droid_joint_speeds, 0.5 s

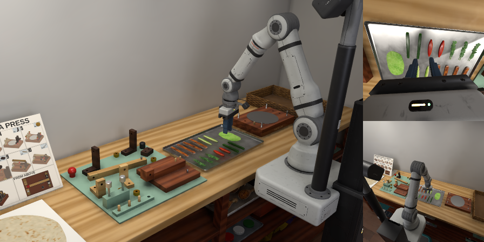R joints 1 23 125 -2 32 -11, 480 -13 107, 0 -1 -100, -20 98 -1, 30. Torso joints 560. Base. Camera -606 1355 890, 66 -64 -40, -69 -73 4

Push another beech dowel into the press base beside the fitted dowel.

[-0.65, -0.02, 0.00, 0.02, 0.03, 0.63, 0.73, 0.000, 0.000, 0.000, 0.000]
